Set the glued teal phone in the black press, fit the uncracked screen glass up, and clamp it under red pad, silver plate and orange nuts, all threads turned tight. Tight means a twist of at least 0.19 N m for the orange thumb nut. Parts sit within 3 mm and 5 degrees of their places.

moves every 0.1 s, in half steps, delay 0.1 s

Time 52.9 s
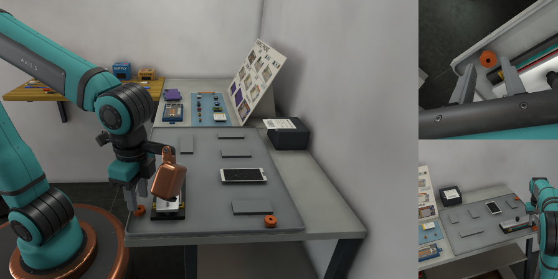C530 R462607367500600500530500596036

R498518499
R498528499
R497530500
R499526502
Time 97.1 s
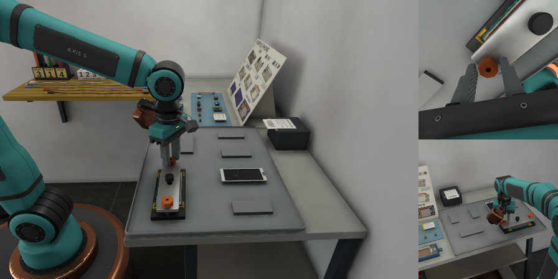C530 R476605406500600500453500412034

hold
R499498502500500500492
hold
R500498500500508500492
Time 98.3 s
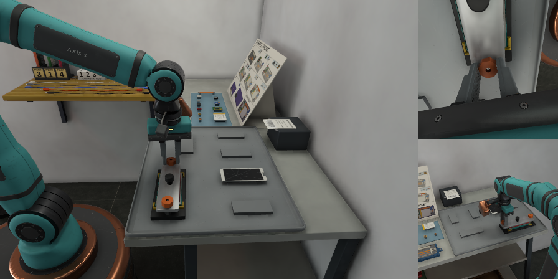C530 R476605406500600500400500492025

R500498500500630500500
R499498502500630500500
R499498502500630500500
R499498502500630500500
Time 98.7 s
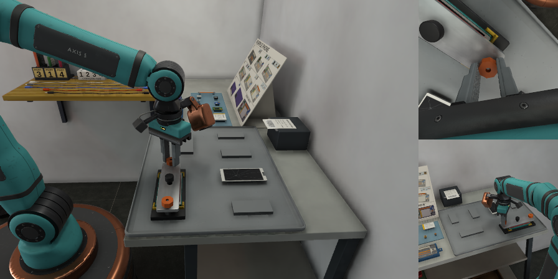C530 R476605406500600500418500557025

R499498502500630500500
R499498502500630500500
R499498502500630500500
R499498502500630500500
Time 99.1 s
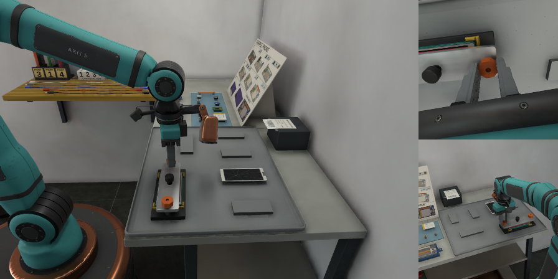C530 R476606406500600500492500600025

R499498502500630500500
R499498502500630500500
R499498502500630500500
R499498502500630500500
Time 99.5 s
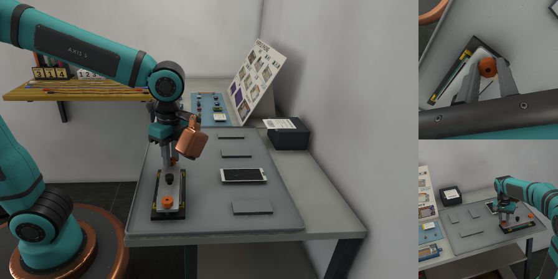C530 R476606406500600500565500576025

R499498502500630500500
R499498502500630500500
R499498502500630500500
R499498502500632500500
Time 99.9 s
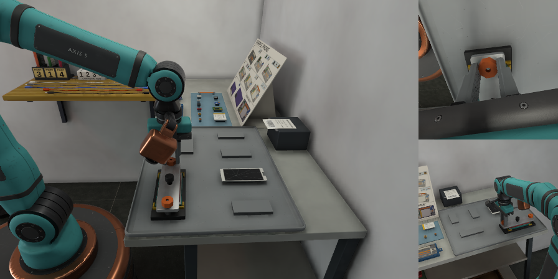C530 R476606406500600500600500508025

R499498502500632500500
R499498502500630500500
R499498502500630500500
R499498502500622500500
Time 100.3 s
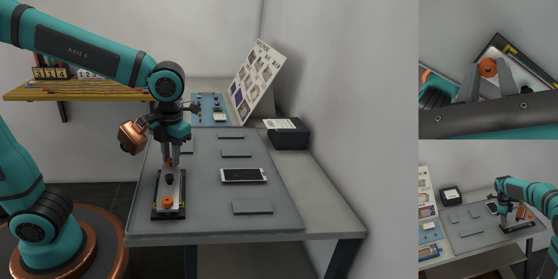C530 R476606406500600500576500435025

R500498500500588500500
hold
hold
hold
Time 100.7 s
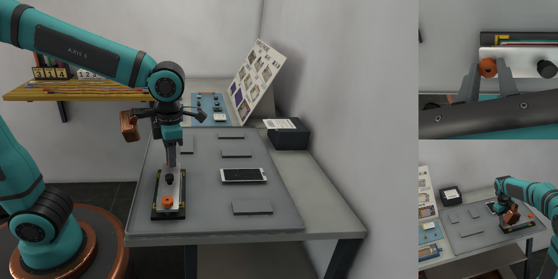C530 R476606406500600500529500404025

hold
R499498502500488500510
R500498500500468500509
R500498500500430500500
R498498499498396499500
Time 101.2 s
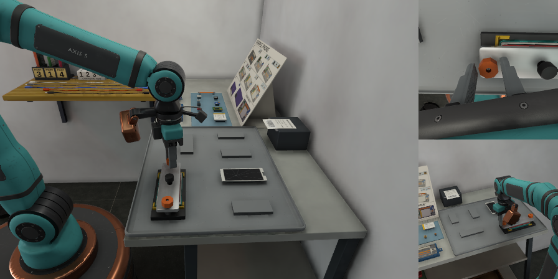C530 R476606406500600500535500406034

R497498500498374499500
R497498500500366500500
R497498500500364500500
R500498500500364500500
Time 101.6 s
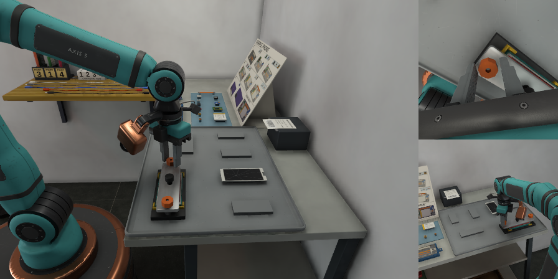C530 R476606406500600500580500441034

R497498500500364500500
R497498500500364500500
R497498500500364500500
R498498499501366498500
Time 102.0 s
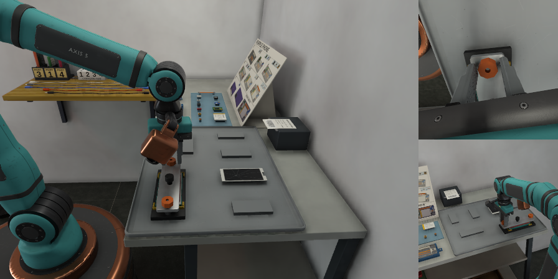C530 R476606406500600500598500519034

R500498500501366498500
R498498499501366498500
R497498500498364499500
R497498500498364499500
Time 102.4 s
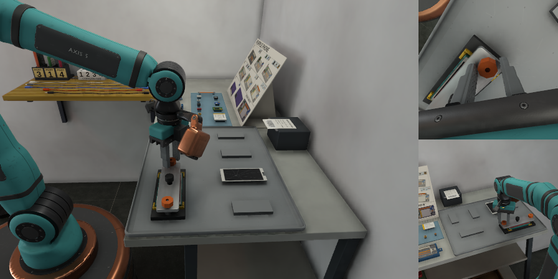C530 R476606406500600500543500590034

R497498500500364500500
R500498500502364501500
R498498499502366501500
R498498499501366498500
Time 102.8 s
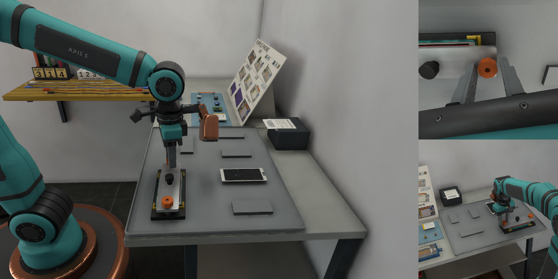C530 R476606406500600499463500593034

R498498499501366498500
R498496499500364500500
R500498500500364500500
R499498502500364500500
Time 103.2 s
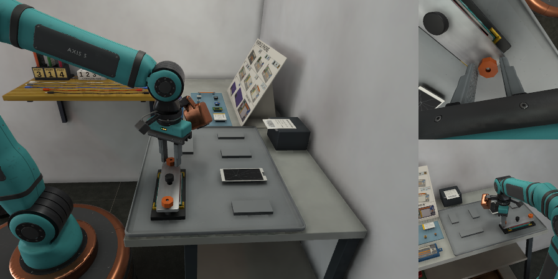C530 R476606406500600500407501536034

R497498500500364500500
R497498500499364502500
R498498499499364502500
R500498500500372503500
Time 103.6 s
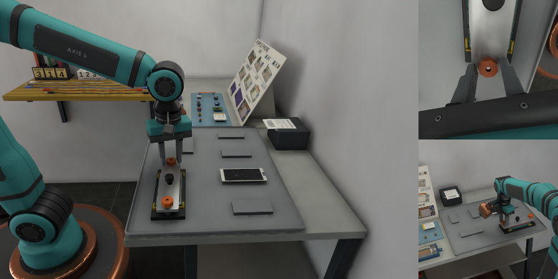C530 R476606406501600500411500455034

R500498500502412501500
R498498499500456500500
hold
hold
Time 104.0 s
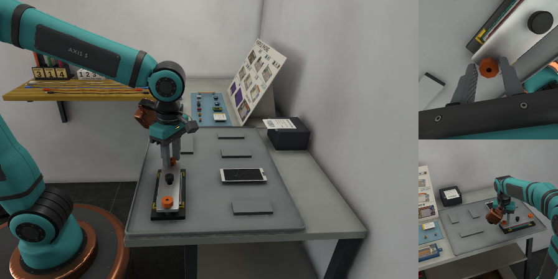C530 R476606406500600500451500413034

hold
R499498502500500500492
hold
R499498502500500500492
